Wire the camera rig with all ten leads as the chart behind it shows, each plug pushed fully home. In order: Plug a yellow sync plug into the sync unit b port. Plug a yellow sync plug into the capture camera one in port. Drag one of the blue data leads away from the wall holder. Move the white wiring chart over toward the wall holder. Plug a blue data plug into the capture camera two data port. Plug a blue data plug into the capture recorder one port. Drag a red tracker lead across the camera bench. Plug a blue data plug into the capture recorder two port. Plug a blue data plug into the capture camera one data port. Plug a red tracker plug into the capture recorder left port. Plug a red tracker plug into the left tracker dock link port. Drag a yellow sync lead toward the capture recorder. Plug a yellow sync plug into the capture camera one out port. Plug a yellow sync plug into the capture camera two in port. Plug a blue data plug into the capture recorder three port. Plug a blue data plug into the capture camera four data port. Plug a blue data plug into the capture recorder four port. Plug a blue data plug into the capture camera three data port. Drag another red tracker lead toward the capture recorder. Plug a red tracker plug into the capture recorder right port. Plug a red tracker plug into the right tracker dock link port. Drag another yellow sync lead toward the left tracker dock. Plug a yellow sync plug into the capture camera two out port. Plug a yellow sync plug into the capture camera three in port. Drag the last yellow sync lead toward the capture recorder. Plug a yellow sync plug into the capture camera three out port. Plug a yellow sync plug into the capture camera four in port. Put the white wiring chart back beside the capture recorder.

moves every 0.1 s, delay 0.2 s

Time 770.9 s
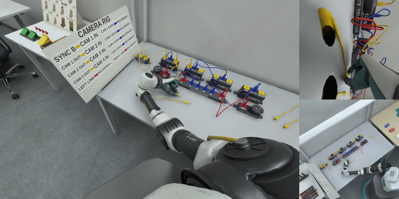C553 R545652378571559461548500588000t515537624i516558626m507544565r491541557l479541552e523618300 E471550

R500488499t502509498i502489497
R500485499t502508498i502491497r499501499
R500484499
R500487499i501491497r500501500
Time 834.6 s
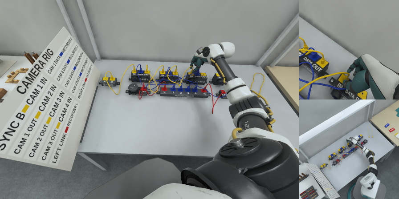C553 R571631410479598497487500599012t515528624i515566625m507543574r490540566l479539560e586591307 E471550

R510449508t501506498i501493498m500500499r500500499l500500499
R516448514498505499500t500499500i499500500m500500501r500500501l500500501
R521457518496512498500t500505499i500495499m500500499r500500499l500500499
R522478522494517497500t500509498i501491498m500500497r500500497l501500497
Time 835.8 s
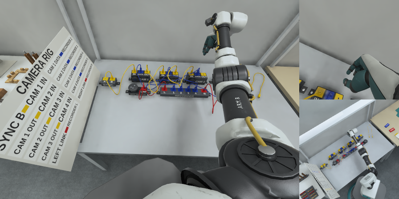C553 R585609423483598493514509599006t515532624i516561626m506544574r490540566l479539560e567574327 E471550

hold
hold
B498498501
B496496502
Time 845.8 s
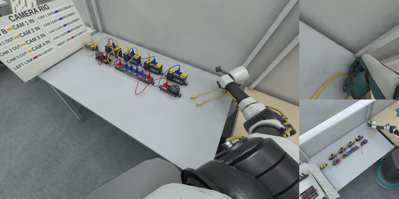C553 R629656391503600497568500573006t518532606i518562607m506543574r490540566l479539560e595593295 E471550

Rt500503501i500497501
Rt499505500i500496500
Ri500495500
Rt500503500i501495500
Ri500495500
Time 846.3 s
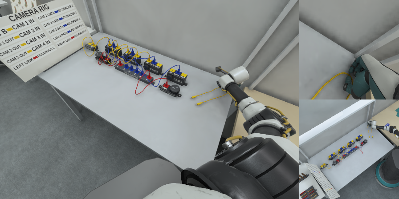C553 R629656391503600497568500573001t517535606i518559608m506543574r490540566l479539560e595593295 E471550

Ri500495500
Rt500497500i500498500
Rt500501499i500498499m500500499r500500499
Rt501505497i501495497m500500497r500500497l500500498
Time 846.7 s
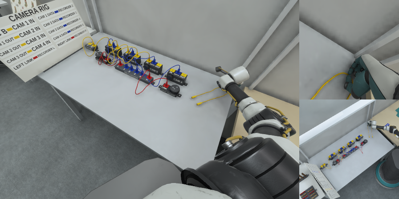C553 R629656391503600497568500573000t518536607i519553608m506543574r490540566l479539560e595593295 E471550

Rt501509495i502492495m500500497
Rt501508496i502492496m500500497r500500497l501500497
Rm500500497r500500497
Rt500509496m500500497r500500497l501501497
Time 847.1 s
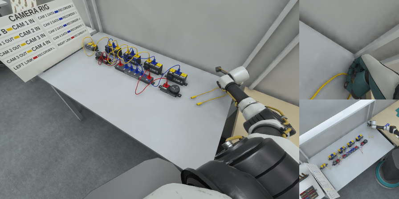C553 R629656391503600497568500573000t519538605i522552607m506543571r490540563l479539557e595593294 E471550

Rm500500497r500500497
Rm500500497r500500497l500500498
R499496498m500500497r500500497l500500498
R499494498m500500497l500500498
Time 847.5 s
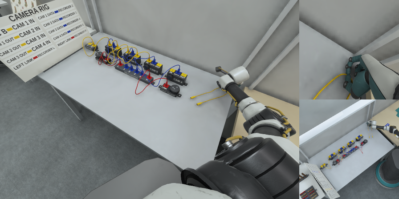C553 R629656391503600497568500573000t520538606i525551607m506543567r491540560l479540554e595593295 E471550

R499491499r499501498l500501498
R499489499m500501498
R499487499r500501499l500501499
R499486498m500501499r500502499l500501499
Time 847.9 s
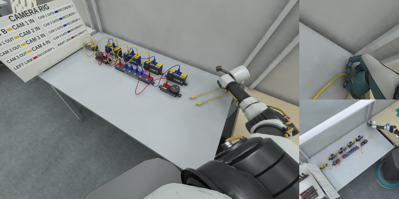C553 R629654391503600497568500573000t520538606i525551607m506544564r490541557l479541552e596592294 E471550

R499488498
R499493498
hold
Rr500501500
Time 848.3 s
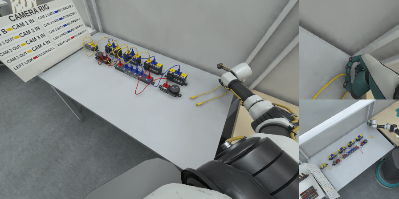C553 R629650391503600497568500573000t520538606i525551607m506545563r490542556l478542551e599589293 E471550

hold
R499492499499500499500t499513493i497491494
R499478499497501495500t499517490i497488491
R496464498493501491500i500486490
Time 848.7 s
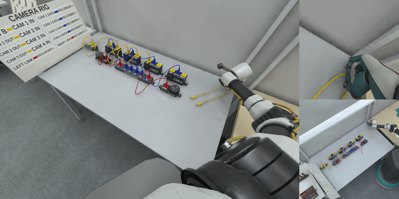C553 R629650391503600497568500573000t520538606i523551608m506545563r490543556l478542551e599589293 E471550

R490455496491500489500t502517489i503484488
R484451493489498488500
R478448490488496486500
R474448488488495485500
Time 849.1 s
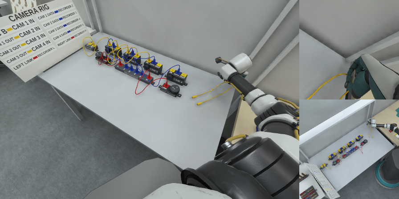C553 R627635390516598487568499573000t517539606i519552608m506545563r490543556l478542551e600584296 E471550

R473448487489493484500
R473447487490491484500
R474449486491489484500
R475451487492488484500
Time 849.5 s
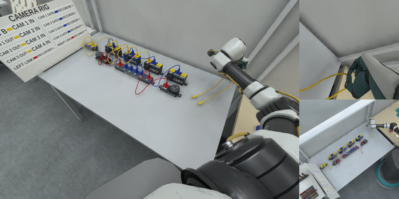C553 R618616385537589475561496579000t517539606i519552608m506545563r490543556l478542551e600581298 E471550

R476449488492486483500
R475448490493485484500
R473445493493481485500
R470445497494478488500
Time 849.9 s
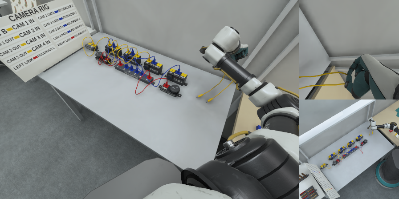C553 R609596381559577476545493589000t517539606i519552608m506545563r490543556l478542551e600580299 E471550

R469448501495477492500
R465453504495475498500
R461459507494473505500
R458463509493471509500e492492514
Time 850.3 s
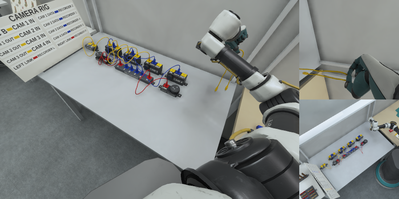C553 R598577382573568491515497599000t517539606i519552608m506545563r490543556l478542551e600575302 E471550

R455465510492469513500
R453467510492467515500
R452468509493465514500
R452470505494463512500
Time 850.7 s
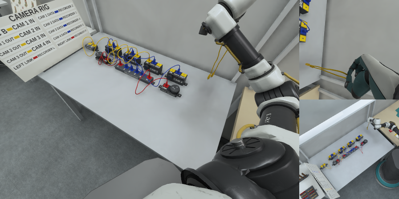C553 R582564387561578511475506597000t517539606i519552608m506545563r490543556l478542551e594574309 E471550

R452474500495462510500
R452475495496460507500
R450477491499459504500
R449477488502458502500
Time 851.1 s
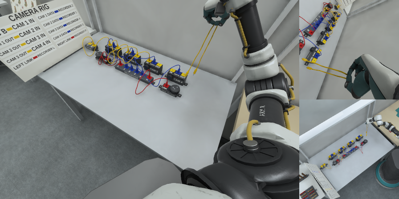C553 R563555388540586531431506572000t517539606i519552608m506545563r490543556l478542551e589571315 E471550

R452479488505462501500
R458481488507467501500
R464484490508472501500
R471486491508477501500
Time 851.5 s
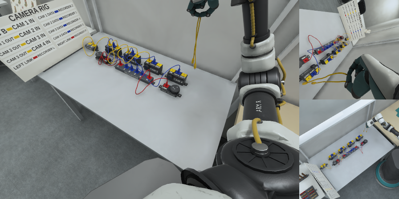C553 R546548386520585549406503534000t517539606i519552608m506545563r490543556l478542551e584570319 E471550

R476488493507483501500
R482491495505488501500
R489494497
R496497498501498500500
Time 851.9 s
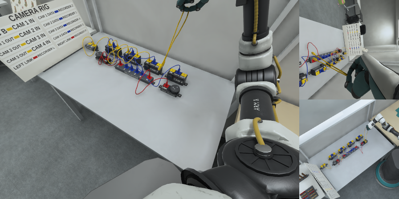C553 R534543383503579561400500504000t517539606i519552608m506545563r490543556l478542551e581569322 E471550

hold
hold
hold
hold
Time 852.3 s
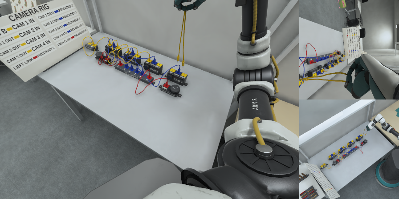C553 R533542383502579562400500503000t517539606i519552608m506545563r490543556l478542551e580569322 E471550

hold
hold
hold
hold
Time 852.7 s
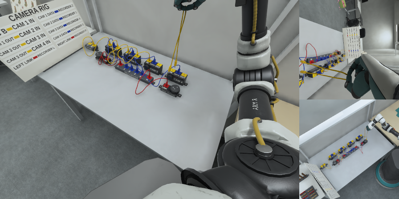C553 R533542383502579562400500503000t517539606i519552608m506545563r490543556l478542551e580569322 E471550

B502503496
B506510488
B513519476
B519528464
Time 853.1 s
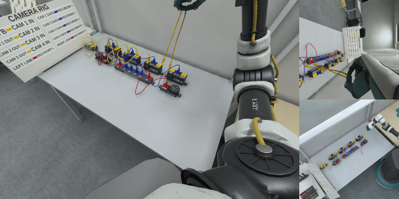C553 R533543383502579561400500503000t517539606i519552608m506545563r490543556l478542551e579569322 E471550

B525536453
B530543444
B535549435
B539553429
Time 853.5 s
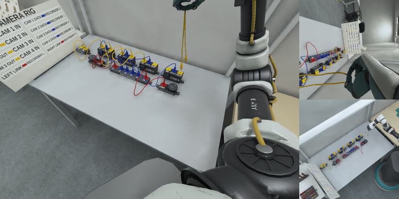C553 R532542383502579562400500503000t517539606i519552608m506545563r490543556l478542551e579570323 E471550

B540555427
B542556424
B543557423
B542556425
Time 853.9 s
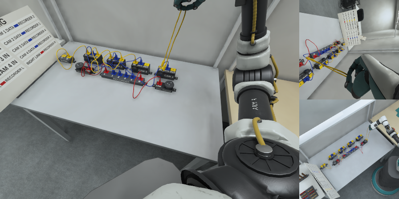C553 R533542383502579562400500503000t517539606i519552608m506545563r490543556l478542551e580569322 E471550

B539554428
B536549434
B531543443
B526537450
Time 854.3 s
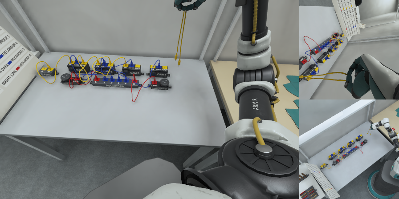C553 R533542384502579562400500503000t517539606i519552608m506545563r490543556l478542551e582569322 E471550

B520529461
B514521472
B508512485
hold
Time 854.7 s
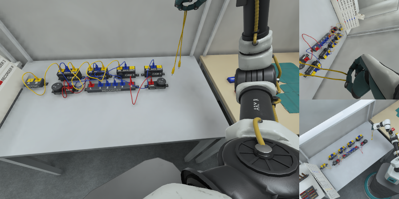C553 R534542384502579562400500503000t517539606i519552608m506545563r490543556l478542551e583569321 E471550

hold
hold
R498498498
hold
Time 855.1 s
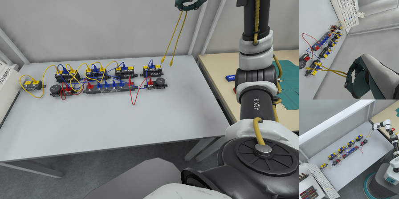C553 R534543383502579561400500503000t517539606i519552608m506545563r490543556l478542551e581569321 E471550

hold
hold
hold
hold
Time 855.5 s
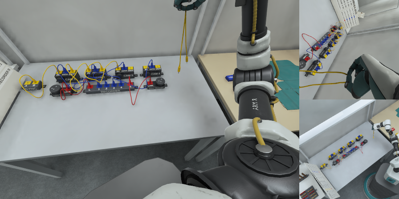C553 R533542383502579562400500503000t517539606i519552608m506545563r490543556l478542551e581569322 E471550

hold
hold
hold
hold
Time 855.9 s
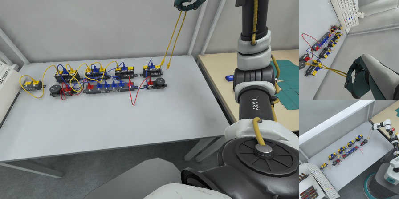C553 R533543383502579562400500503000t517539606i519552608m506545563r490543556l478542551e581569322 E471550

hold
hold
hold
hold
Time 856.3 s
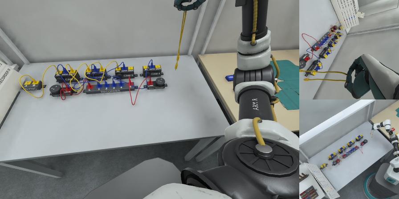C553 R533543383502579562400500503000t517539606i519552608m506545563r490543556l478542551e581569322 E471550

hold
hold
hold
hold
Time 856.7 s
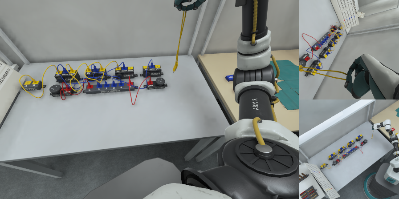C553 R533543383502579562400500503000t517539606i519552608m506545563r490543556l478542551e581569322 E471550

hold
hold
hold
hold
